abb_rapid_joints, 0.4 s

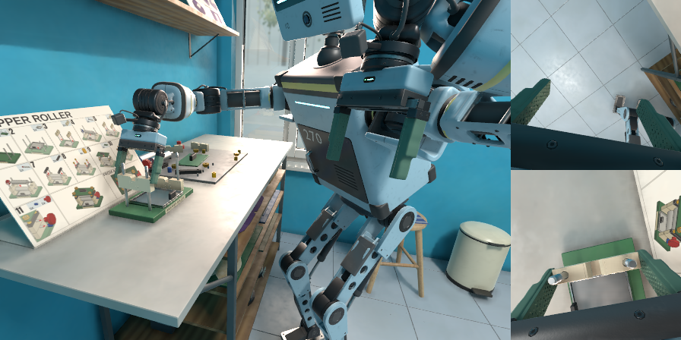R joints 112 25 -82 77 -98 69 1, 651 -76 111, 27 32 -91, 77 -63 1, 99. L joints 140 85 -78 132 103 -109 48, 350 394 267, 19 8 -98, 1 -100 -8, 110. Torso joints 385. Base. Camera 643 670 370, -39 -86 -32, -91 40 4
T_ROB_R: MoveAbsJ [112.1,24.7,-82.1,76.9,-97.7,69.0,0.8], vmax, fine, tool0;
T_ROB_R: g_MoveTo 99.5;
T_ROB_L: MoveAbsJ [139.6,85.4,-77.8,132.5,102.6,-109.0,48.1], vmax, fine, tool0;
T_ROB_L: g_MoveTo 110.0;
Set_torso [384.5];
Set_base [0.0,0.0,0.0];

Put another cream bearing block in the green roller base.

T_ROB_R: MoveAbsJ [107.1,24.2,-83.8,75.4,-101.0,63.9,0.0], vmax, fine, tool0;
T_ROB_R: g_MoveTo 89.5;
Set_base [-0.1,0.0,0.0];
